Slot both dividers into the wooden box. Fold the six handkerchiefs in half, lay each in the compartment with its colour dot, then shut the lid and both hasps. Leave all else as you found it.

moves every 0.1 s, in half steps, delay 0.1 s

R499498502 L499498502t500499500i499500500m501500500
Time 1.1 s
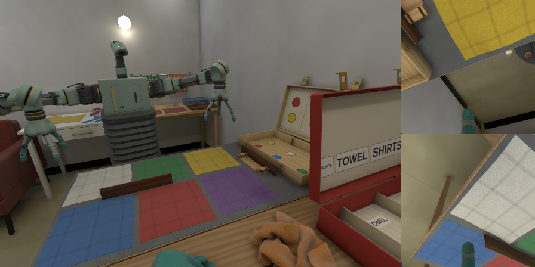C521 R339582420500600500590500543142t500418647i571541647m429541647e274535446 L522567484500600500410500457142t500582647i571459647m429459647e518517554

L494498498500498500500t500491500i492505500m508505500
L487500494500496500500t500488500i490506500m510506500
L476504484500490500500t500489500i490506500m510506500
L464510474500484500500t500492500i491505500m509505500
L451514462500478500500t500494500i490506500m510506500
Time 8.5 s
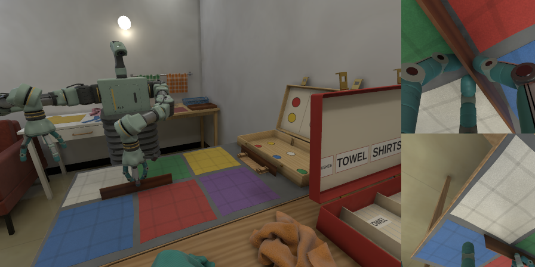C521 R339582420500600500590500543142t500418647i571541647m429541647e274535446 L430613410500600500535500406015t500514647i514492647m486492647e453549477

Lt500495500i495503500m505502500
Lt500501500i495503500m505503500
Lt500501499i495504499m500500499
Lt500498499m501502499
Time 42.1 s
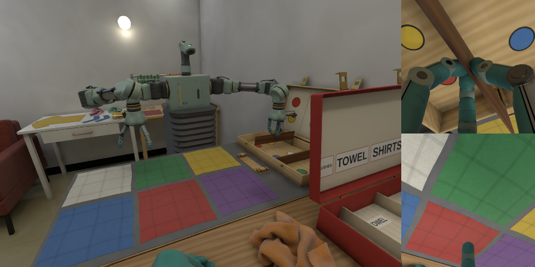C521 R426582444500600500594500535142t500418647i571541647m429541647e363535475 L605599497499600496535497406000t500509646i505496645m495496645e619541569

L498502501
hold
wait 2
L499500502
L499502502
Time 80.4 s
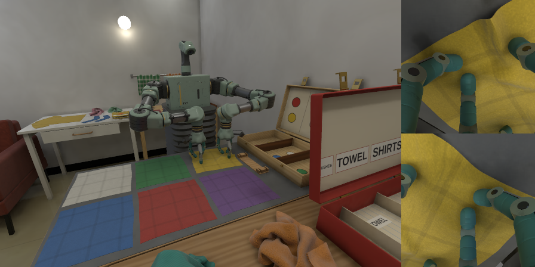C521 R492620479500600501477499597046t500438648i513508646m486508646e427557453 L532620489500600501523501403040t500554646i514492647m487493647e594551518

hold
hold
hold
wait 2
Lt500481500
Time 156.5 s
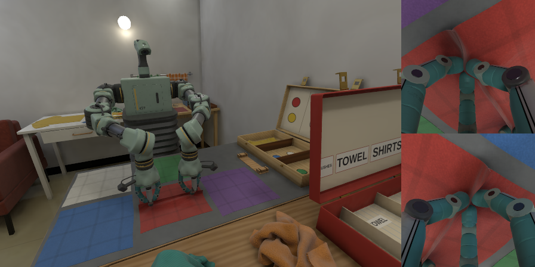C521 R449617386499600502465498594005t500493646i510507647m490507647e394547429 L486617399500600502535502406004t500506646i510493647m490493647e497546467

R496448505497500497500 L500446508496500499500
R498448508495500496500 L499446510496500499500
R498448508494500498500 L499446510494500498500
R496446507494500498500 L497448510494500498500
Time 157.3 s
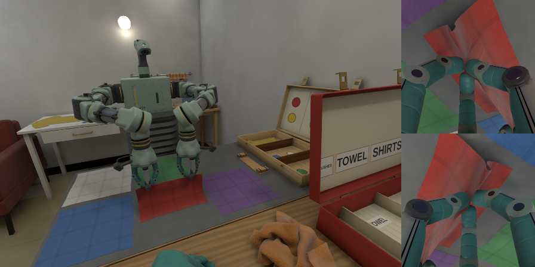C521 R448600387502600496465504594006t500493646i510507647m490507647e387536426 L486600401502600496534496406004t500506646i510493647m490493647e506535470

R494450513494500498500 L495448515494500498500
R493450515494500498500e482482499 L495448515495500496500
R493452515494500498500 L495452515
R493456515 L496458513496500499500
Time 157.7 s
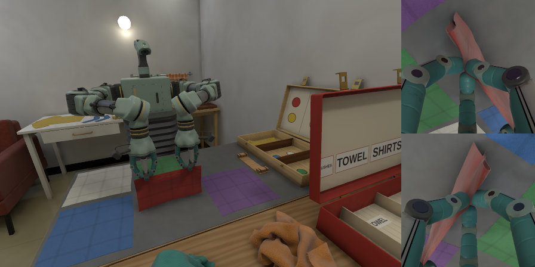C521 R448592389503600493465508593006t500493646i510507647m490508647e383531426 L485592403503600492534492406004t500506646i510493647m490493647e510529473

R495466511496500499500 L496468511
R495476509 L499478510498500499500
L500486508
hold
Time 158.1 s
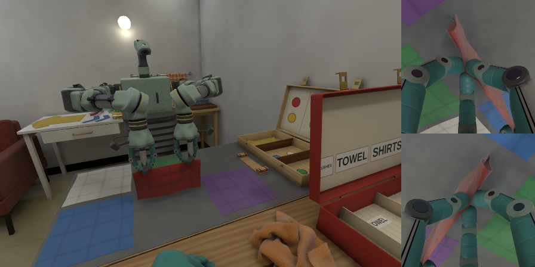C521 R447586390504599490465510593006t500493646i510507647m489508647e380528425 L485586404504600491534490407004t500506646i510493647m490493647e512525474

hold
hold
hold
hold
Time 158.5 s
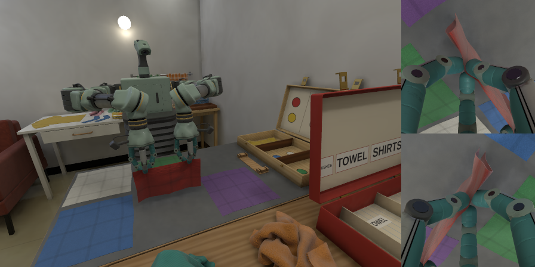C521 R447586390504599490465510593006t500493646i510507647m489508647e380528425 L485586404504600491534490407004t500506646i510493647m490492647e512525474

hold
hold
hold
R496494505498504499500 L499494502498502499500
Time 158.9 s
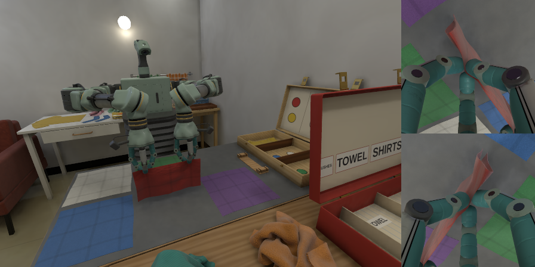C521 R447586390504599490465510593006t500493646i510507647m489508647e380528425 L485586404504600491534490407004t500506646i510493647m490492647e512525474

R496488507498506499500 L500488500496504499500
R493480510496512499500 L499480496494510500500
R492476512494516498500 L500476494494516500500
R489472515492520500500 L499472491494520500500
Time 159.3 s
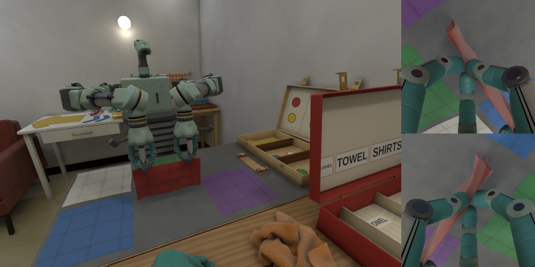C521 R446585391504599489469512594006t500493646i510507647m489508647e379527425 L485585403503599489531488406004t500506646i510493647m490492647e512524474

R488470519492522500500 L497470489492524500500
R488470519491524501500 L496470486492524500500
R489472522491526501500 L496472484490526499500
R491476522491526501500 L496476484490526499500
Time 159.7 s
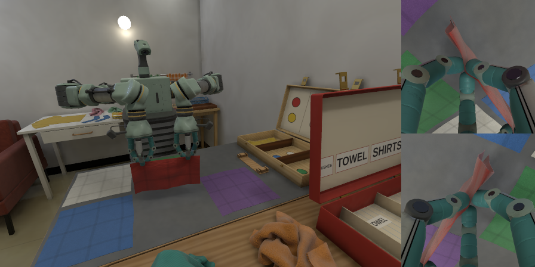C521 R444580394501598483484517597006t500493646i510507647m489508647e376523425 L484580400501599483516483403004t500506646i510493647m490492647e512522475

R491478522492526500500 L496478484489526501500
R492480520492524500500 L496480484491524501500
R492482520492526500500 L494480486492524500500
R492484520492526500500 L494482486490526499500
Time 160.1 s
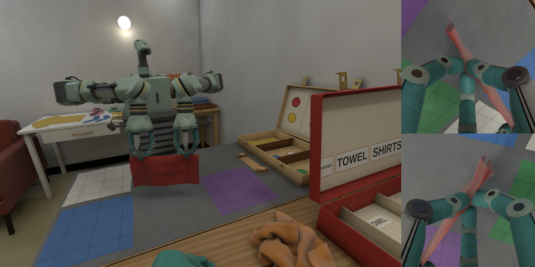C521 R443576397498597478499522597006t500493646i510507647m489508647e375521425 L483576397498598478501478402004t500506646i510493647m490492647e512521475

R494484521490526499500 L492484485490526499500
R494484521489524501500 L492484485489526501500
R495484522489524501500 L492486485491524501500
R495486522491526501500 L491486487492524500500
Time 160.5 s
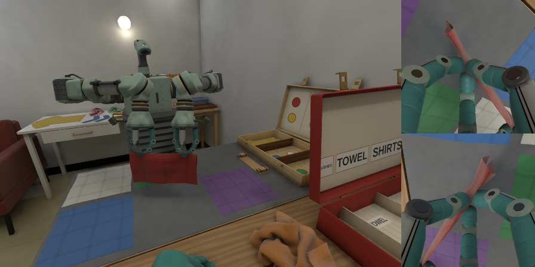C521 R442574399495596473512527595006t500493646i510507647m489508647e375519426 L482574394495596473488473404004t500506646i510493647m490492647e513521475

R498486520492526500500 L491486487490524499500
R499486518494524500500 L490486486490524499500
R497488516494520500500 L491486489492522500500
R498490512494516500500 L494490492494516500500
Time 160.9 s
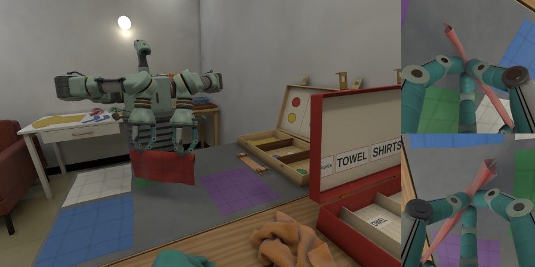C521 R442572402491595470526532591006t500493646i510507647m489508647e377517426 L481572391491595469474468409004t500506646i510493647m490493647e512521475

R497492510496510501500 L495492496496510501500
hold
R498496506500502500500
R499498504 L499498502500502500500
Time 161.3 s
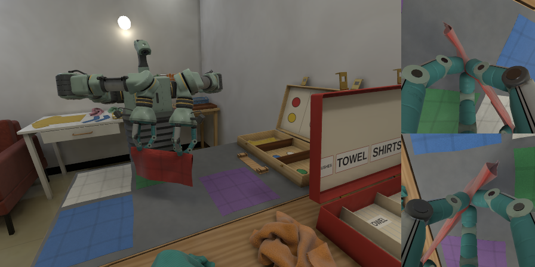C521 R442571403489594468531534589006t500493646i510507647m489508647e378516427 L480571390489594468469466411004t500506646i510493647m490493647e512521475

hold
hold
hold
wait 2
B499505500
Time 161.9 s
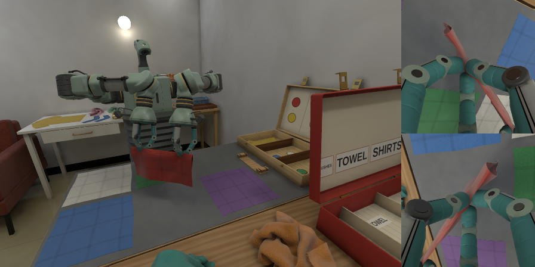C521 R442571404489594468531534589006t500493646i510507647m489508647e378516427 L480571390488594468468466411004t500506646i510493647m490493647e512521475

B496517500
L503496505 B493533500
B490546499
B488555500
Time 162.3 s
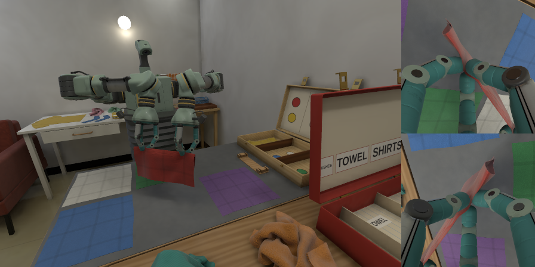C521 R445572406490594469532533589006t500493646i510507647m489508647e383516430 L483572392489594469468467411004t500506646i510493647m490493647e518521478

B487559500
B488558500
B490550499
B492538499
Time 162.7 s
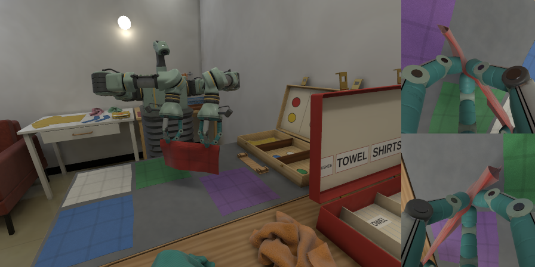C521 R470571422489594468531534589006t500493646i510507647m489508647e407516446 L508571408488594468468466412004t500506646i510493647m490493647e541521493

B495523500
B498510502
B500503509
B502503521
